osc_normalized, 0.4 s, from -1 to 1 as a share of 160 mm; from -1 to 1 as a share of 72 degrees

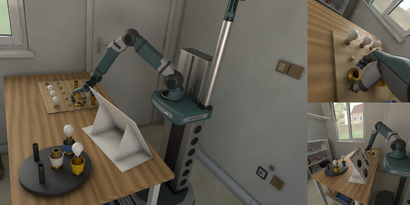R 481 -435 30, 0 0 -100, 68 -74 0, 58, tips 15 10 124, 21 84 126, 4 83 125. Base. Camera 878 967 796, -53 -73 -44, -84 52 14

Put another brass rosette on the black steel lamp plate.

[-0.003, 0.002, -0.036, 0.000, 0.000, 0.000, -0.09, 0.000, 0.031, 0.000, 0.000, -0.026, 0.000, 0.000, -0.031, 0.000, 0.000, 0.000, 0.000]
